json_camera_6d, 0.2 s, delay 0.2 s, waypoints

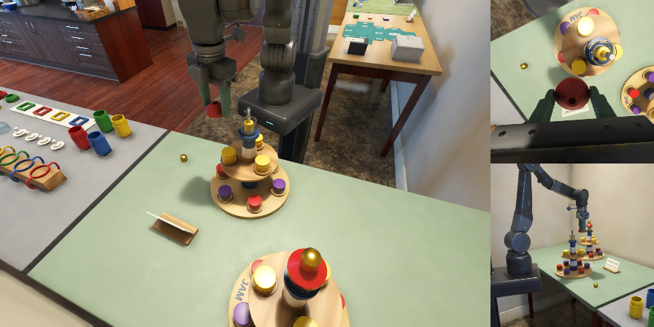R -72 -141 571, 2 70 71, 77 44 -45, 55. Base. Camera 626, -3 -70 -72
{"arm": {"position": [-0.072, -0.141, 0.571], "rotation": [0.633, -0.560, 0.535, 0.774, 0.442, -0.453], "gripper": 0.055}, "base": [0.000, 0.000, 0.000]}

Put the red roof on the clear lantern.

{"arm": {"position": [-0.012, -0.153, 0.534], "rotation": [0.526, -0.619, 0.583, 0.850, 0.364, -0.380], "gripper": 0.043}, "base": [0.000, 0.000, 0.000]}
